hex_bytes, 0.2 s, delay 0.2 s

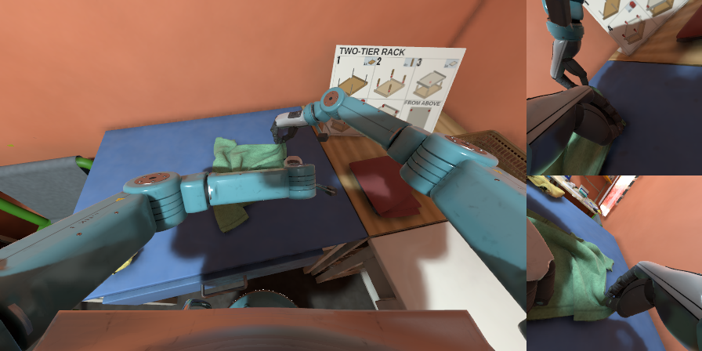R 58 477 485, -20 98 7, -92 -21 33, 0, tips 14 44 122, 22 52 125, 4 52 124. L 93 522 349, 0 99 10, 0 10 -99, 0, tips 16 -43 120, 20 -57 123, 4 -57 122. Base. Head 0 55. Camera 1315, 0 82 58, 100 0 0

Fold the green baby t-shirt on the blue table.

800800800800800800FFF800800800800800800800800800800800800800800800FFF7F78738458067BD8378007E981D800800800800800
